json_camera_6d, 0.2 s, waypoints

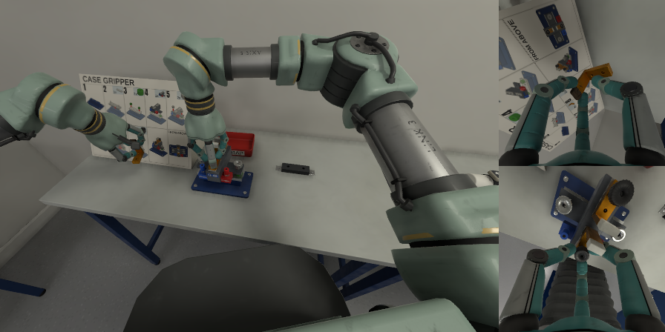R -103 -21 496, 0 69 73, 97 18 -17, 23, tips 0 -19 147, 17 10 147, -17 10 146. L -357 -66 553, -3 21 98, 5 98 -20, 24, tips 0 26 147, 16 -7 148, -16 -7 148. Base. Camera 504, 0 -69 -72
{"right": {"position": [-0.103, -0.021, 0.496], "rotation": [0.246, -0.703, 0.667, 0.969, 0.179, -0.168], "gripper": 0.023, "thumb": [0.000, -0.019, 0.147], "index": [0.017, 0.010, 0.147], "middle": [-0.017, 0.010, 0.146]}, "left": {"position": [-0.357, -0.066, 0.553], "rotation": [0.998, -0.042, 0.039, 0.049, 0.978, -0.204], "gripper": 0.024, "thumb": [0.000, 0.026, 0.147], "index": [0.016, -0.007, 0.148], "middle": [-0.016, -0.007, 0.148]}, "base": [0.000, 0.000, 0.000]}

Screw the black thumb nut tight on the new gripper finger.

{"right": {"position": [-0.103, -0.021, 0.496], "rotation": [0.296, -0.693, 0.658, 0.955, 0.214, -0.204], "gripper": 0.005, "thumb": [0.000, -0.013, 0.144], "index": [0.009, 0.005, 0.143], "middle": [-0.008, 0.004, 0.142]}, "left": {"position": [-0.357, -0.066, 0.553], "rotation": [0.998, -0.042, 0.040, 0.049, 0.978, -0.204], "gripper": 0.010, "thumb": [0.000, 0.026, 0.147], "index": [0.008, -0.006, 0.145], "middle": [-0.008, -0.006, 0.145]}, "base": [0.000, 0.000, 0.000]}
